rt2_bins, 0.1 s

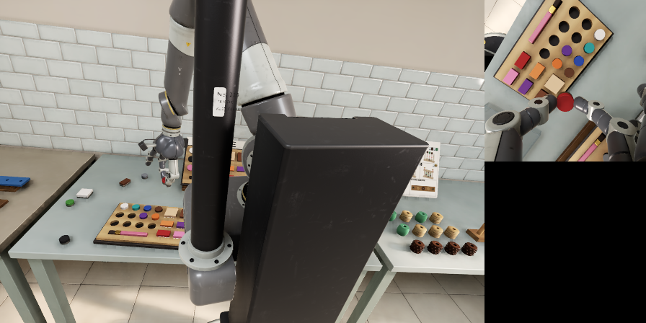R 441 234 179, 1 12 -99, 93 36 5, 24, tips 0 -24 176, 30 110 168, 0 23 178, -30 111 167. Base. Camera -347 206 689, 84 -27 -48, -24 -96 11

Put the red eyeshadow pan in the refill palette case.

0 125 150 126 128 128 135 241 128 128 128 128 128 128 128 128 128 128 128 128 128 128 128
